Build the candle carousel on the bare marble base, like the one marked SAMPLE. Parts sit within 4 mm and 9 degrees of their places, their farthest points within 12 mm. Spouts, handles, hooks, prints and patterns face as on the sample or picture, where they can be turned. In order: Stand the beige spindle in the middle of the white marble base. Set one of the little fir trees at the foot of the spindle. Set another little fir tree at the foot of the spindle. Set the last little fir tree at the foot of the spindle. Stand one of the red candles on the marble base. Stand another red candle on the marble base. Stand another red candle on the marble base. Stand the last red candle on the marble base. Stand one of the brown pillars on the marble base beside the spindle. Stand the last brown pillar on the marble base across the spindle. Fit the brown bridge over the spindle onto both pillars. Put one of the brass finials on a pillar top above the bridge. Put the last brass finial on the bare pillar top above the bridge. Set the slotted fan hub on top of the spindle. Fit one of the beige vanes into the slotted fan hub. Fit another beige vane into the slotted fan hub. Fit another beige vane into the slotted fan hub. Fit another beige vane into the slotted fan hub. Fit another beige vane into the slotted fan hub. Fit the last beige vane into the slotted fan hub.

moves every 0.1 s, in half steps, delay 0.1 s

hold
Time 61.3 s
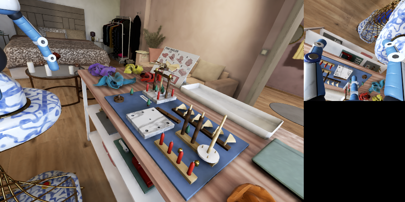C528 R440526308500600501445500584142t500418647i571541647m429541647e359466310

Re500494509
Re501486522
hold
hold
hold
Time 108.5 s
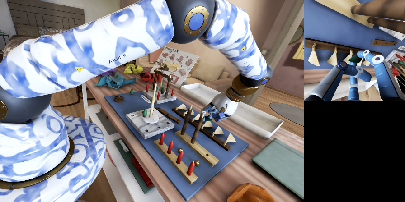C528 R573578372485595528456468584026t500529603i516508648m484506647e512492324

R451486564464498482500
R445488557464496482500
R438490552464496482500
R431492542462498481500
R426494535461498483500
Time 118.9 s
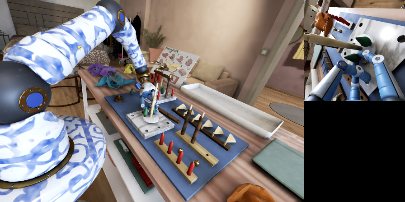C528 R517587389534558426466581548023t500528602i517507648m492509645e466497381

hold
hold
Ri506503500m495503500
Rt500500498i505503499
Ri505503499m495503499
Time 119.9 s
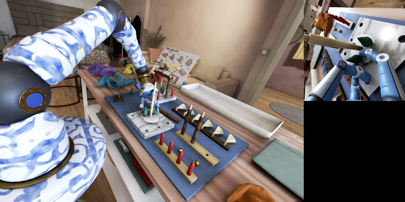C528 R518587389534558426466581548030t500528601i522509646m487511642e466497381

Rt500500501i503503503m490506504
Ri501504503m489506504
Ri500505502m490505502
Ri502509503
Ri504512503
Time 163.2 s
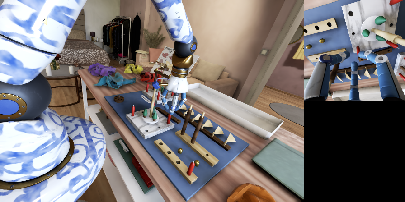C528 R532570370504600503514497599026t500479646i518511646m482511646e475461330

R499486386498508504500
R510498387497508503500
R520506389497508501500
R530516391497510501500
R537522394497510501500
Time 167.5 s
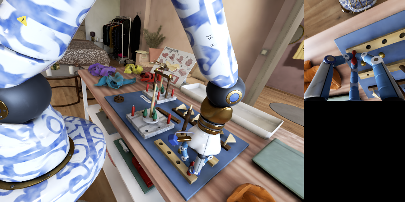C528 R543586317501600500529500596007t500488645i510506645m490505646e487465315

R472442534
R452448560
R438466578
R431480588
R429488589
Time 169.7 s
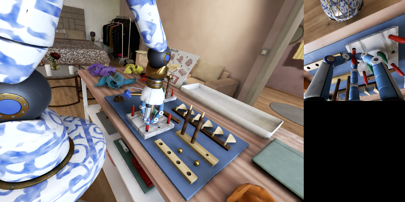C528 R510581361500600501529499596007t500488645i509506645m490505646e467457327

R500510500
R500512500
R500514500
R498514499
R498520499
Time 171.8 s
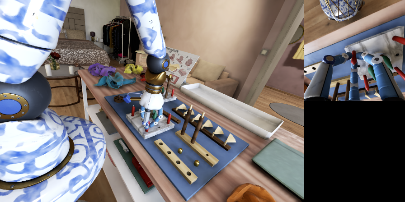C528 R510586361501600501529499596012t500485646i512507646m488506646e470459330

Rt500493500i506503500m493504500
Rm494504501
Rt500496501i505503501
Rt500499501
R500498500t500499501i503502501m498502500
R500490500m498501500
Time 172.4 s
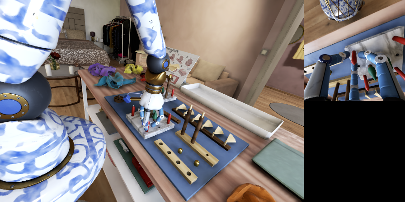C528 R510586361500600501529499596025t500479646i517510646m482510647e470459330

R501476498t500499500
R507454499
R517436501
R542426503
R566422505
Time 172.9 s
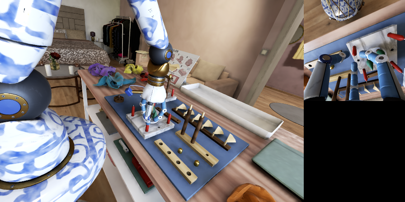C528 R511577361501600501529499596029t500478646i520511647m481511647e465456326

R582424507
R591430507498500499500
R595438507
R597444507e545520522
R588460508500500500500
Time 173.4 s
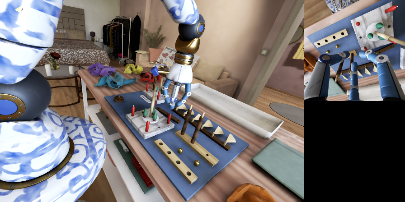C528 R532557362500600500529500596029t500478646i520511647m480511647e470458325

R575480509
R550502504
R523514501
R506512501
hold
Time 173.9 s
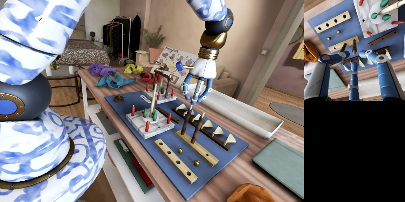C528 R548553363500600500529500596029t500478646i520511647m480511647e480463330

hold
hold
hold
R500512500
R500526500
R499548502
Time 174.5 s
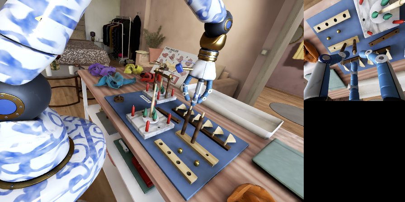C528 R549555363501600500529500596029t500478646i520511647m480511647e480463330

R499566502
R500568500
R500558500
R500536500
R498518499
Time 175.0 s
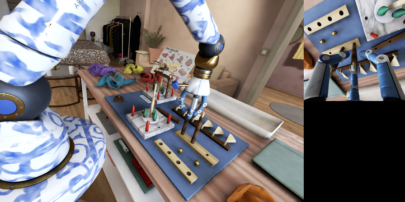C528 R549570364500600500529500596029t500478646i520511647m480511647e485467332

R498506499
hold
hold
hold
Rt500505500i496497500m505498500
hold
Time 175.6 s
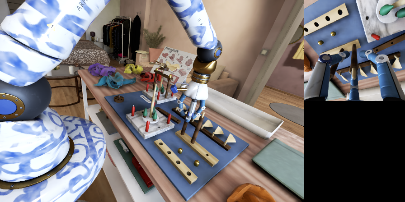C528 R548572364501600500529500596029t500478646i520511647m480511647e486468333

Ri495497500m505498500
Rt500505500i495498500m505497500
Rt500505500i495498500m504497500
Ri495497500m505497500
Rt500505500i495497500m505497500
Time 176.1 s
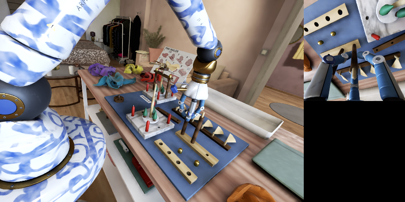C528 R548572364501600500529500596015t500485647i513508647m487508647e486468333

Rt500504498i494497497m506497497
Rt500511494i486492491m514492491
Rt500517489i478487483m522487483
Rt500518489i477486482m523486482
Ri477487483m523487483
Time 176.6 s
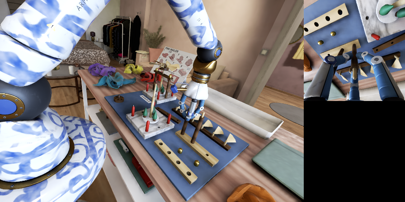C528 R548572364501600500529500596010t500487646i511507646m489506647e486468333

Ri478487484
Rm522487484
hold
R500496500
R500492500
R501480503
R500464509
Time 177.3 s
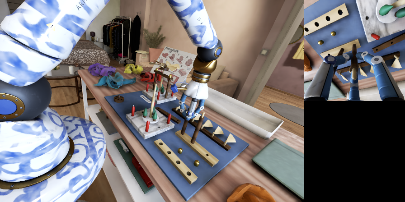C528 R548571364501600500529500596009t500487646i511506646m489506646e485467333

R495452533
R485448565
R472452588
R458458595
R444466589
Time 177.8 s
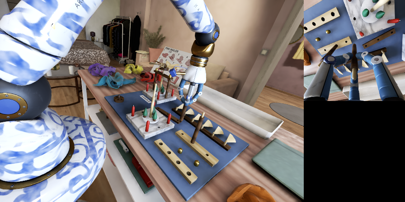C528 R546560376501600500529500596009t500487646i511506646m489506646e482466336

R426472579
R411478564
R399488546
R394502524502500501500
R393518506
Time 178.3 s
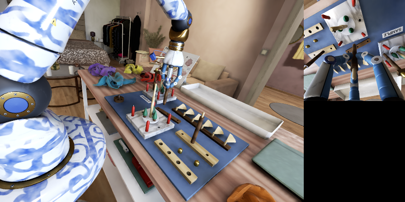C528 R526553396501600500529500596009t500487646i511506646m489506646e472463340

R408534495
R434546491500500500500
R463546490
R483536495
R494522498
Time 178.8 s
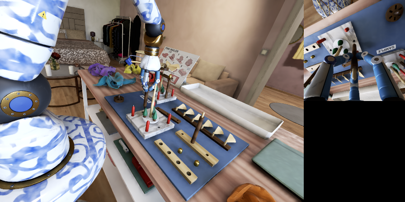C528 R505562396501600501529499596009t500487646i511506646m489506646e463459338

hold
hold
hold
R500500500
hold
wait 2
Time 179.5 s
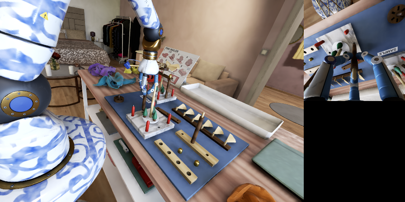C528 R504565395501600501529499596009t500487646i511506646m489506646e464459338

R500506500
R498512499
R498514499
R500512500
R500512500
R500514500
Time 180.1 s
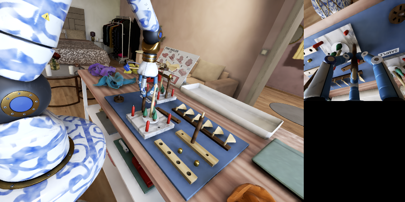C528 R504568395501600501529499596009t500487646i511506646m489506646e465460339

R500520500
R500524500
R501524498
R501524498499500502500
hold
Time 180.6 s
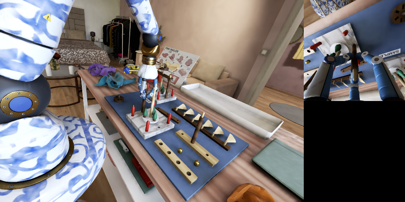C528 R504571395501600501529499596009t500488645i511506646m489506646e466461341

hold
R500508500
R500500500
R500498500
hold
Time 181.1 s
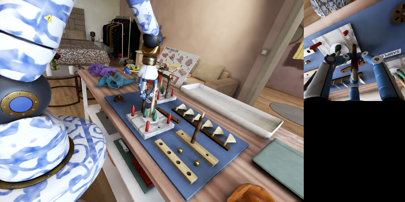C528 R504571395501600501529499596009t500487645i511506646m489506646e466461341

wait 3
Rt500509495i488493493m512493493
R500498500t500499500i499500500m501500500
Ri501500500m499500500
Rt500499500i501501500m499501500
Rt500499499i501501499m499501499
Rt500498499i502501499m498501499
Rt500493500i506504500m494504500
Rt500493501
Rt500495501
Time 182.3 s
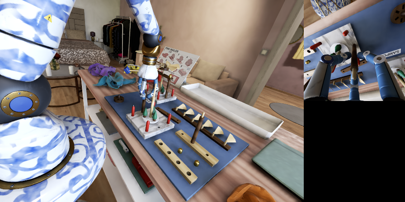C528 R504571395500600501529499596021t500481645i516509646m484509646e466461341

hold
R500496500
R500482500
R501462498
R503432497
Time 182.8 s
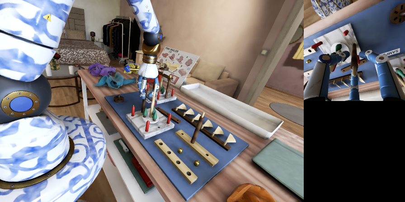C528 R504568395500600501529499596028t500478646i519511646m481511646e465460340

R508408491
R525400478
R544408465
R564428449
R577452438
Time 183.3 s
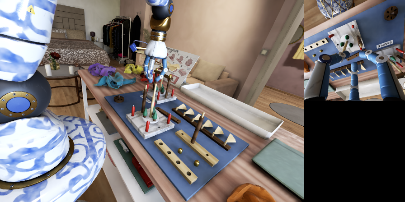C528 R511545390501600501529499596028t500478646i519511646m481511646e460456331

R587474431
R591492431
R591504431
R589512430
R587522431
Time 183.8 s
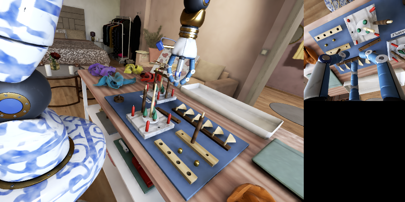C528 R534541371500600501529499596028t500478646i519511646m481511646e466457328

R586530433
R583538436
R574542441
R551542459
R527534479
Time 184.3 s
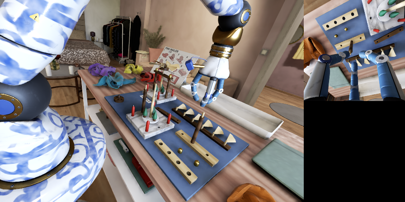C528 R555550354500600500529500596028t500478646i519511646m481511646e480463327

R509518493
R503506499
hold
hold
hold
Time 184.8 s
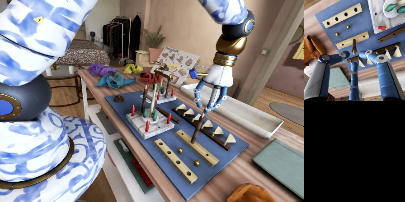C528 R557554352501600500529499596028t500478646i519511646m481511646e483465327

R498510499
R498526499
R498548499
R499564502
R499568502
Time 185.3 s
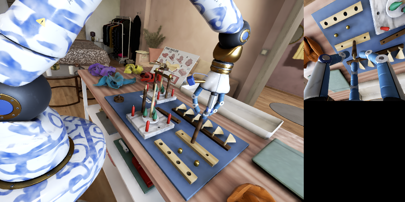C528 R556561352501600500529500596028t500478646i519511646m481511646e485466328

R500556500
R498536499
R498518499
R500508500
hold
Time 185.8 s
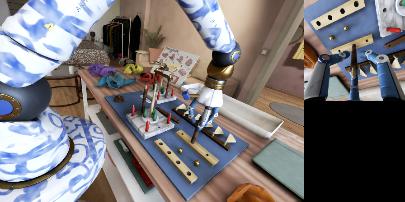C528 R556572352501600500529500596028t500478646i519511646m481511646e489469330

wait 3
Rt500502500i499499500m502499500
Rt500504500i497498500m504498500
hold
Rt500504500i497498500m504498500
Rt500504500i497498500m504498500
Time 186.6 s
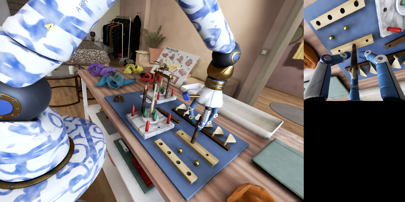C528 R556572352501600500529500596022t500481646i517510646m484510646e489469330

Rt500504500i497498500m504498500
Rt500504500i496498500m504497500
Rt500504500i496498500m504497500
Rt500504500i496498500m502499500
Rt500503498i495497497m505497497
Rt500510494i486492491m514492491
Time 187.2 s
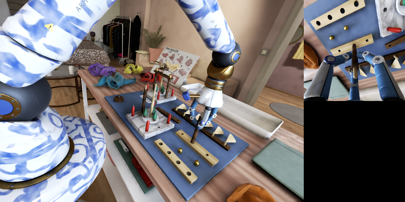C528 R556572352501600500529500596013t500486647i513508647m488507647e489469330

Rt500517490i479487485m522487484
Rt500518490i478487485m523487484
hold
hold
R500492500
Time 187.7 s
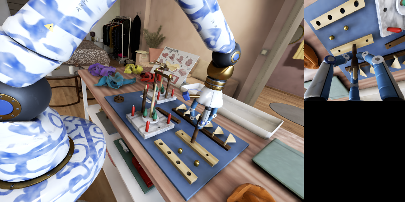C528 R556572352501600500529500596009t500488646i512507646m490506646e489469330

R498484499
R490462502500496500500
R476442505500490500500
R444442513500482500500
R414456522500476500500
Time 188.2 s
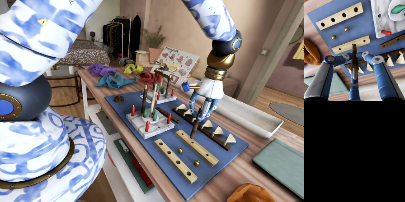C528 R553563353501600500524499597009t500488646i512507646m490506646e485466328

R397478531501472503500
R396498540501472503500
R408518547501474503500
R425528548499478502500
R452526540499484502500
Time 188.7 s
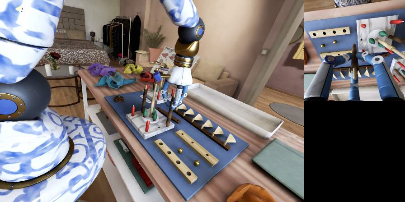C528 R528561363500600501500499600009t500488646i512507646m490506646e469457325

R474520526502490501500
R490510513502496501500
R497502503
hold
hold
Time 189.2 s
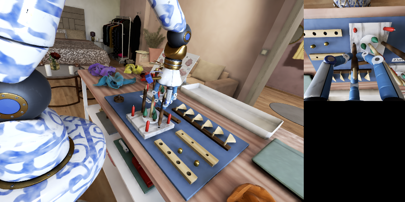C528 R523565368500600501494499600009t500488646i512507646m490506646e468457327

hold
hold
R500500500
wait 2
R501508498
R501514498
R501514498
R500512500
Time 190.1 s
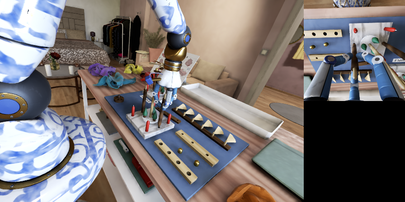C528 R523567368500600502494498600009t500488646i512507646m490506646e469458328

R500510500
R500508500
R500510500
R502514501
R501520503497500501500
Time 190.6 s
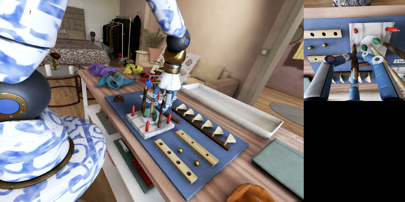C528 R523569368500600502494498600009t500488645i512507646m490506646e470458328

R501524503
R500526500
R500524500
hold
R500516500
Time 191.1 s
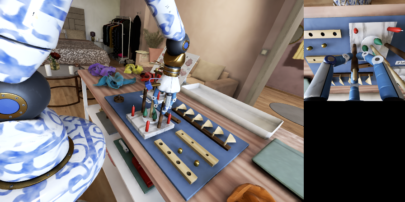C528 R523571368500600501494499600009t500488645i511507645m490506645e471459330

R500508500
R498502499
R500502500
R500502500
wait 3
R500500500t500509496i489493494m512493494
Rt500500499i499500500m501500500
Rt500499500i501500500m499500500
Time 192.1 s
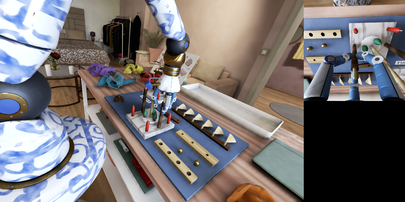C528 R523571368499600500494500600010t500487646i512507646m489506646e471459329

Rt500499500i501501500m499501500
Rt500499499i501501499m499501499
Rt500498499i502501499m498501499
Rt500493500i506503500m493504500
Rt500493501i506503501
Ri504502501
hold
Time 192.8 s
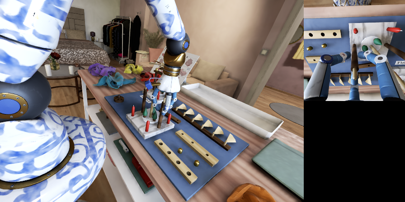C528 R523571368499600500494500600024t500480646i518510646m483510646e471459329

R500496500t500496500i503502500m497502500
R500482500t500491500i508505500m492504500
R503464499t500488500i511506500m489506500
R508436501500510500500
R521416507500520500500
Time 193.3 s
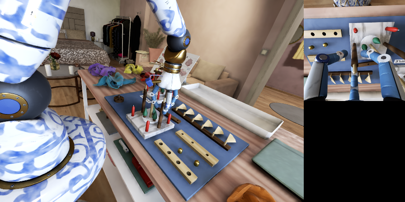C528 R523567368499600500494499600042t500470646i525514646m475514646e469458328

R544432524500530500500
R565462541498536499500
R569498556498540499500
R560524563500540500500e551542559
R543542567500540500500
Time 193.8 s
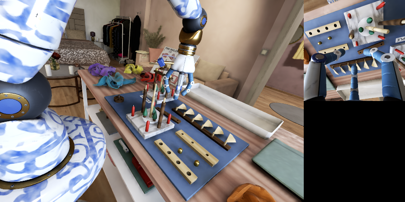C528 R535554376500600500522500598053t500465646i530517646m470517646e474461332

R531552570501540498500
R518562569501540498500
R509570565501540498500
R501580557501538498500
R495584546501536498500
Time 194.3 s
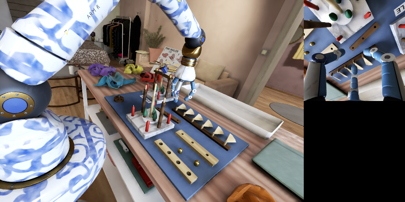C528 R543568393499600500556501583053t500465646i530517646m470517646e484474348

R495572526501528498500
R497550512501516498500
R499524502
R500508500500502500500
hold
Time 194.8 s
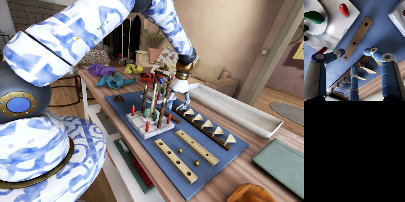C528 R543583400500600500571500570053t500465646i530517646m470517646e486481356

hold
hold
R500512500501500498500
R501530498501502498500
R501548498
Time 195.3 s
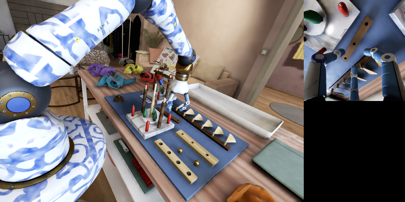C528 R543585400501600500572500570053t500465646i530517646m470517646e487482356

R500556500
R500546500
R500524500503500499500
R498508499
hold
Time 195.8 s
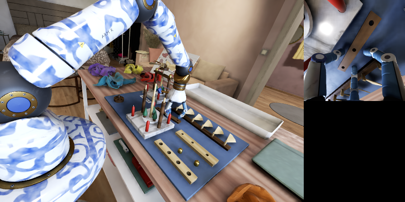C528 R543596400501600500572499569053t500465646i530517646m470517646e489486358

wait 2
R500500500t500504500i496498500m504498500
hold
Rt500504500
Rt500504500i496498500m504498500
Rt500504500
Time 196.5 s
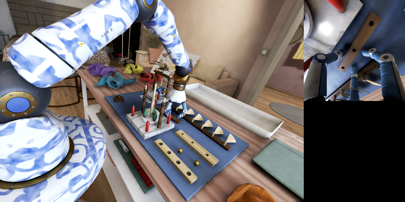C528 R543596400501600501572499569047t500468646i527515646m473516646e489486358

Rt500505500i496498500m503498500
Rt500505500i496498500m503498500
Rt500505500m503498500
Rt500505500i497498500m503498500
Rt500506500i496498501m504498501
